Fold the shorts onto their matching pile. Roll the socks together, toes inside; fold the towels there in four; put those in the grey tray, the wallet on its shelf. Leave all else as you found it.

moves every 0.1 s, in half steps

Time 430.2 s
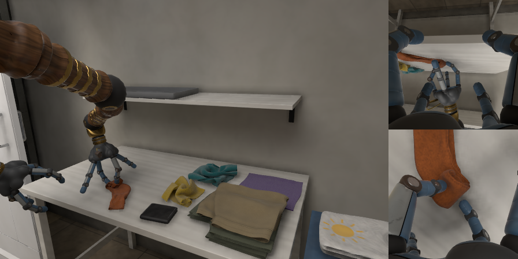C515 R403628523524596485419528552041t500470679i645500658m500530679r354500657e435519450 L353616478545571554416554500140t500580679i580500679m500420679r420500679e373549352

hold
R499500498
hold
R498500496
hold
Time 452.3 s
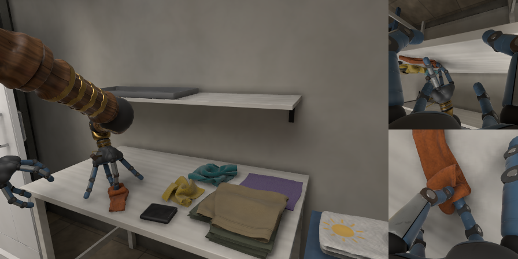C515 R411628508523593472442536573003t500489681i623500675m499512681r374500673e443536439 L341616488560571538420554525140t500580679i580500679m500420679r420500679e350576371

R504482491515504510500
R502482492516506512500m501477486
R504484491514506513500
R504484491516506512500
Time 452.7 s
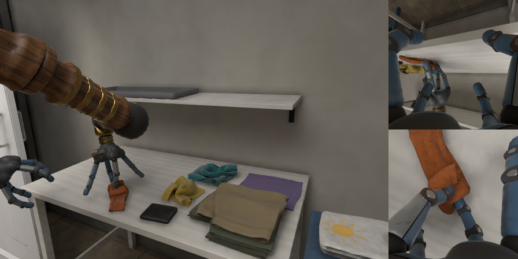C515 R412624507515597481442524578003t500490681i623500675m499512681r374500673e455539431 L341616488560571538420554525140t500580679i580500679m500420679r420500679e350576371

R505484488518508513500
R507482487518508513500
R507482483518508513500e547520448
R508482480519510515500e546522442
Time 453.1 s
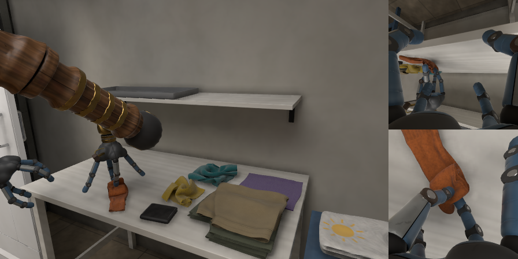C515 R413621505504600496446506584003t500490681i623500675m499512681r374500673e466544420 L341616488560571538420554525140t500580679i580500679m500420679r420500679e350576371

R507484478521510514500
R506486477523510513500t500517490
R506488477523512513500
R507492476523512513500
